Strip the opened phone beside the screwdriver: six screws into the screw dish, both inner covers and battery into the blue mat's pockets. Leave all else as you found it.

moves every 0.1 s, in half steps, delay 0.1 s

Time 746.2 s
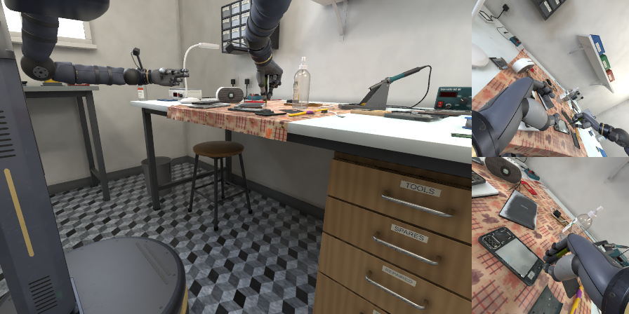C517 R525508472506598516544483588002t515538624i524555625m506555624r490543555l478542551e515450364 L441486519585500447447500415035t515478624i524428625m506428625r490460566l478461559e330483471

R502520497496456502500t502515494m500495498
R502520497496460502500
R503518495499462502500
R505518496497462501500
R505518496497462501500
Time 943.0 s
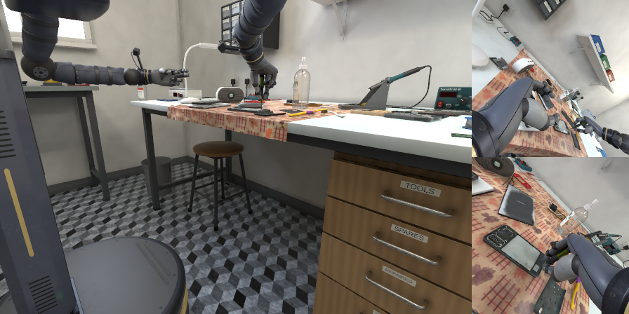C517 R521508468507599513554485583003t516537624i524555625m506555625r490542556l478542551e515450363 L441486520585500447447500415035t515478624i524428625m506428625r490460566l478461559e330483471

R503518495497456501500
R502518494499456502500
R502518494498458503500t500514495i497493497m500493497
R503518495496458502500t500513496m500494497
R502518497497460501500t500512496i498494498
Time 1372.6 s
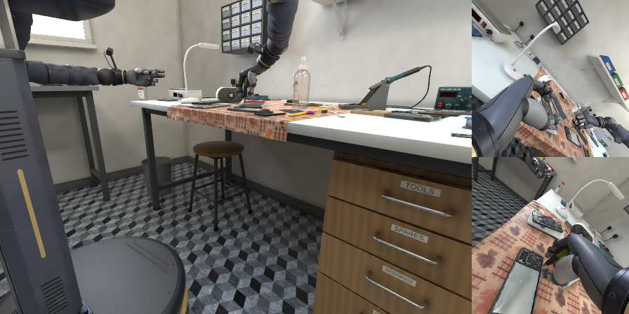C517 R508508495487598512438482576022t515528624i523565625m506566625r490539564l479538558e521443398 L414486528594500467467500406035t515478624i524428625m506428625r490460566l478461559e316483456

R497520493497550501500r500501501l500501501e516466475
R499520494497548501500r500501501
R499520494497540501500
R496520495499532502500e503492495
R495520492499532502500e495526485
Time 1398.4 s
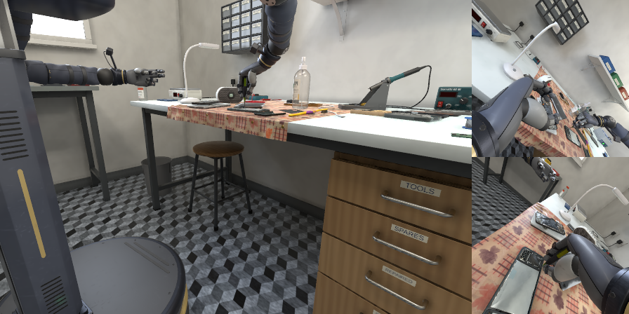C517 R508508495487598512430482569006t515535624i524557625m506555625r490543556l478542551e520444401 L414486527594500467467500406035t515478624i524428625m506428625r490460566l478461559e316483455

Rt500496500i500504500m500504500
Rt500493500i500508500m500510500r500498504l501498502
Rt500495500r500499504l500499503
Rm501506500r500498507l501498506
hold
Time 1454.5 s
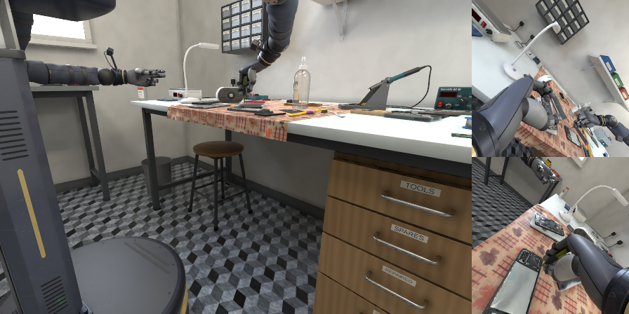C517 R508506495486598511429483569004t514536624i524556626m506554625r490542560l479540554e520444401 L415486528594500467467500406035t515478624i524428625m506428625r490460566l478461559e316483455

R500500500500506500500t501507498r500500499l500501499
R500500500500520500500t501506498e510488480
R499500497500532500500
R499498497500538500500t500505499
R498500499500538500500
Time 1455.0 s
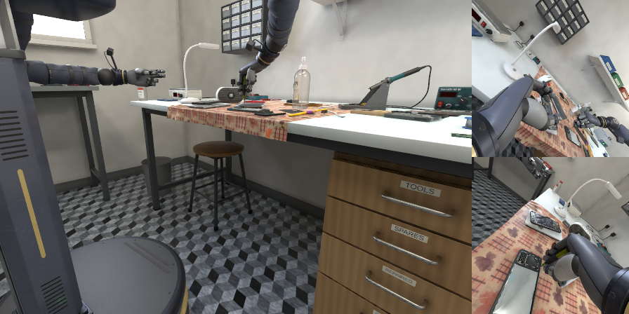C517 R508506495488598512440483578004t514536624i525556626m506554626r490542559l478541553e522442397 L415486528594500467467500406035t515478624i524428625m506428625r490460566l478461559e316483455

R499500502501536498500
R497502501501536498500t501504499i499496499
R498502499500538500500m500499500r500500501l500499501
R498500499500538500500i499497499
R498500499500536500500t500503499r500499502
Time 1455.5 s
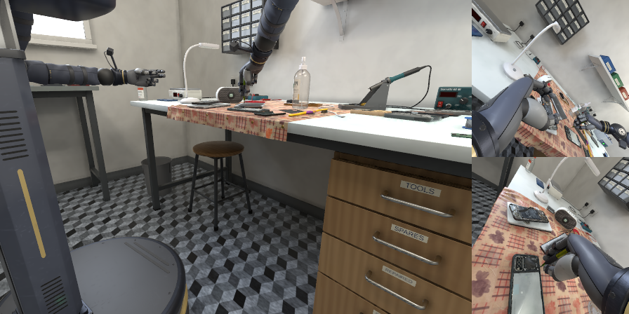C517 R508506495494599516471483594004t514536624i525556626m506554626r490542559l478541553e525437391 L415486528594500467467500406035t515478624i524428625m506428625r490460566l478461559e316483455

R497500501500536500500t500502499m500500499l501500501
R497502501500538500500i499497499r500499502l501500502
R500500500500538500500i499498499
R502500501501538498500t501505499i499496499m500499500
R501500503501538498500t501508498i498495498m500497499r499500499l500500499
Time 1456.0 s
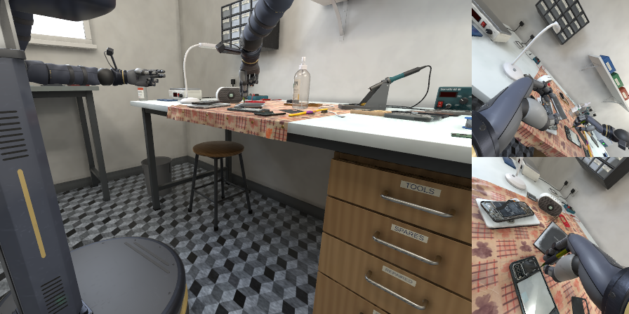C517 R507507495500599517505483598005t514535624i524556626m506554625r490541562l479540556e524441388 L415486528594500467467500406035t515478624i524428625m506428625r490460566l478461559e316483455

R499500502500538500500t501510497i498493497m500496498r500501497l500500498
R499500502500538500500
R499502502501538498500t501508498i499494498m499497499r500501497l500501498
R497502501501536498500t501509497r500501497l500501498
R497500501500536500500t501510497i498493498l500501498e483522522
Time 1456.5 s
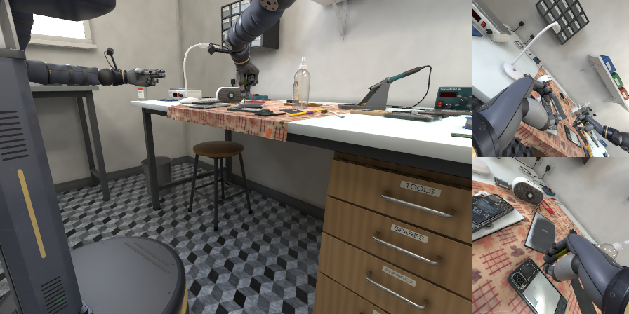C517 R507507495506598516539482590004t514536624i524556625m506554625r490542559l479540554e519451389 L415486528594500467467500406035t515478624i524428625m506428625r490460566l478461559e316483455

R497500501500536500500t501509498l500501498
R499502502499536497500t501508498i498494498r499501499
R499502502499538497500t501507498i499495498
R497500501500538500500t501505498i499496498m501499499
R497502501500536500500t501504499i499496499m501499500r500500501l501499501e480516535
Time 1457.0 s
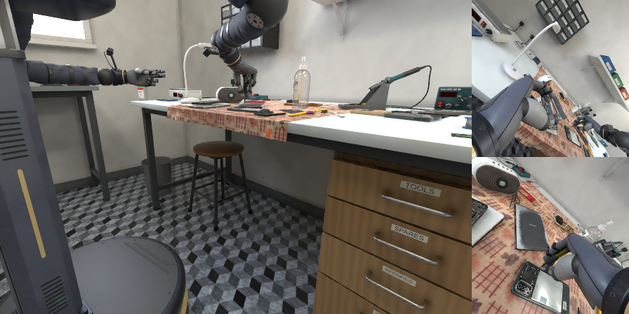C517 R507507496512598513568482571003t513537624i524556626m506554625r490543556l478542551e513458396 L415486528594500467467500406035t515478624i524428625m506428625r490460566l478461559e316483455

R499502502498536499500t501503499r500499502l501499502
R499500502498530499500t501505499r500499503
R500500500500516500500t501504499
Rm500499499l500499501
Rt500503499i499497498r500500501l500499502
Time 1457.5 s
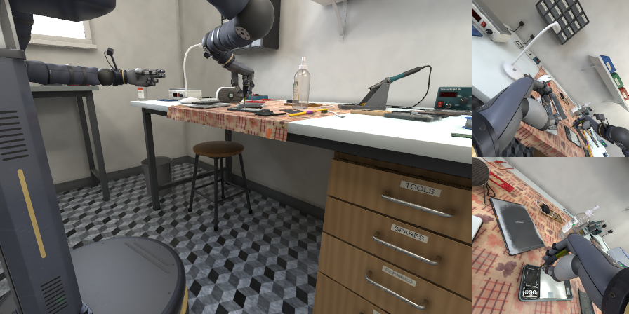C517 R507507496515598509585482549004t514536624i524556626m507554626r490542559l479541553e508462403 L415486528594500467467500406035t515478624i524428625m506428625r490460566l478461559e316483456

Ri499497499r500499502
Rt500502499r500499502l501500502
Rt501504499i499496499
Rt501505499l501500500
Rr500500499
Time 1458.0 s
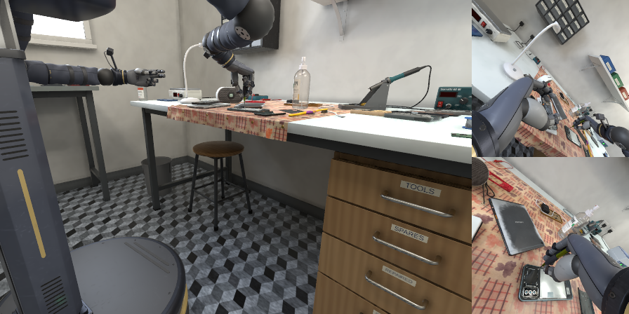C517 R507507496515598509585482549005t514535624i524556626m507554625r490541561l479540556e508462403 L415486528594500467467500406035t515478624i524428625m506428625r490460566l478461559e316483456

Rl500500499
hold
Rt500504499
hold
Rt500503499i499497499
Rr500500501
Rt500502499l501500501
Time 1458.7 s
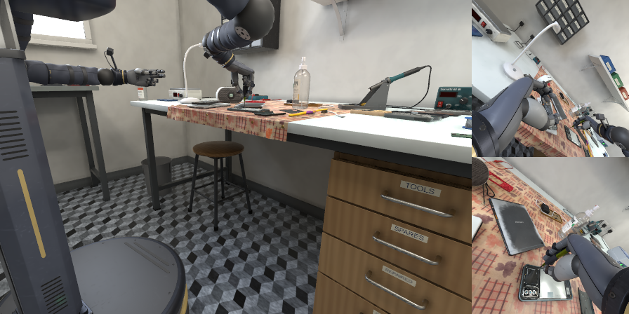C517 R507507496515598509585482549005t514536624i524557626m507554625r490541561l478540555e508462403 L415486528594500467467500406035t515478624i524428625m506428625r490460566l478461559e316483455

R499500497t501503499
R499502494t501505499i499496499
Rt501507498i499495498
Rm500498499r500501498l500501498
Rt500506498
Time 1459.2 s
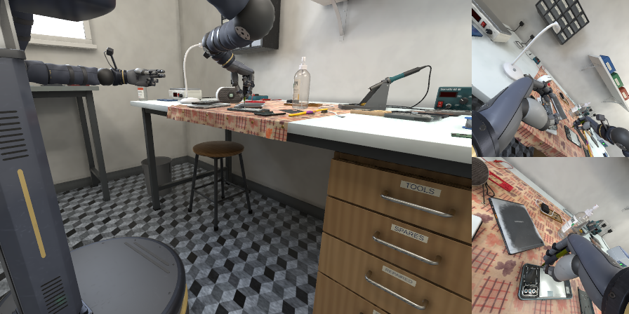C517 R507507495515598509585482549004t514536624i524556626m507554625r490541562l479540556e509462403 L415486528594500467467500406035t515478624i524428625m506428625r490460566l478461559e316483455

Rr500501497
Rt500508498i499494498m499497499l500500498
Rt501509498i499493498r500501498l500501498
Rt501510497m500496498r500501498
Rt501509498i498494498m500497499r500501498l500501499
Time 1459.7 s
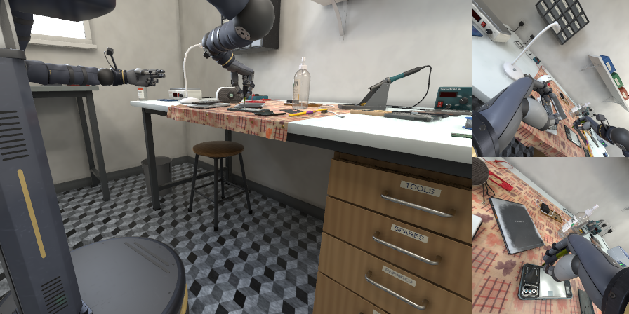C517 R507507495515598509585482549003t514537624i525556626m506554625r490542558l478541552e509462403 L415486528594500467467500406035t515478624i524428625m506428625r490460566l478461559e316483455

Rt501506498i498495498m500498499
Rt501504499i499496499m500499500
Rt501503499r500499501l501499501
Rt501502499i499497499r500499503l501499502
R502502501m500499500r500499504l501498503
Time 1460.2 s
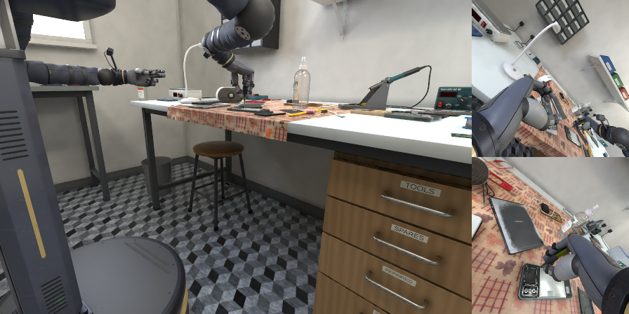C517 R507507495515598509585482549004t514536624i525556626m506554626r490542557l478541552e509462403 L415486528594500467467500406035t515478624i524428625m506428625r490460566l478461559e316483455

Rr500499504l500499503
Rl500499503
Rt501507499i499495499m500499499l500500501
Rt501508498i499495498m500498498r500500499l500500499
R500506500m500498499r500501497
